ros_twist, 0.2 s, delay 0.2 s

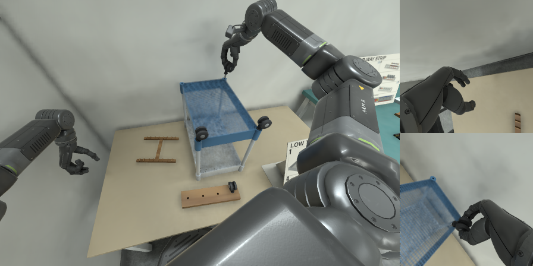R 547 -503 432, 1 -11 -99, 100 1 1, 25, tips 15 26 124, 24 66 126, 7 66 125, -10 43 56, -22 42 51. L 563 187 170, -19 -42 -89, 17 -90 39, 44, tips 15 -17 125, 24 -76 126, 6 -76 125, -10 -40 66, -21 -39 59. Base. Head -32 48. Camera 64 -44 714, 56 -35 -75, -53 -85 0

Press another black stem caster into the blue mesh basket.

right_twist: {linear: {x: 0.118, y: -0.102, z: -0.059}, angular: {x: -0.05, y: 0.03, z: -0.59}}
right_gripper: {position: 0.010}
right_thumb: {thumb_x: 0.000, thumb_y: 0.000, thumb_z: 0.000}
right_index: {index_x: 0.000, index_y: 0.000, index_z: 0.000}
right_middle: {middle_x: 0.000, middle_y: 0.000, middle_z: 0.000}
right_ring: {ring_x: 0.000, ring_y: 0.000, ring_z: 0.000}
right_little: {little_x: 0.000, little_y: 0.000, little_z: 0.000}
left_twist: {linear: {x: 0.002, y: 0.001, z: -0.001}, angular: {x: 0.00, y: 0.00, z: 0.00}}
left_gripper: {position: 0.044}
left_thumb: {thumb_x: 0.000, thumb_y: 0.000, thumb_z: 0.000}
left_index: {index_x: 0.000, index_y: 0.000, index_z: 0.000}
left_middle: {middle_x: 0.000, middle_y: 0.000, middle_z: 0.000}
left_ring: {ring_x: 0.000, ring_y: 0.000, ring_z: 0.000}
left_little: {little_x: 0.000, little_y: 0.000, little_z: 0.000}
cmd_vel: {linear: {x: 0.000, y: 0.000}, angular: {z: 0.00}}
head: {pan: 0.00, tilt: 0.00}
